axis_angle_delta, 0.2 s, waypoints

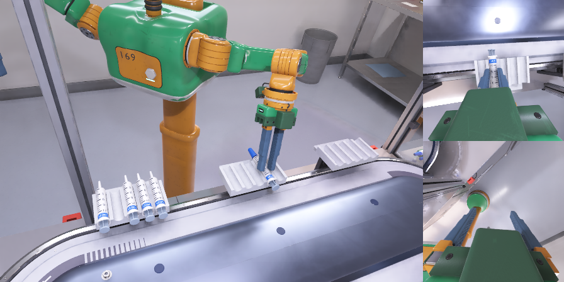R 346 -252 404, 0 0 -100, 0 -100 0, 80. L 201 388 273, 35 11 -93, 69 -70 18, 17. Camera 709 439 744, -72 -27 -65, -41 91 8

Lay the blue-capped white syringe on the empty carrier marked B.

right position: 0.0 0.0 0.0
left position: 0.0 0.0 -0.1; rotation: -0.53 0.84 0.14 0.1; gripper: 3.0
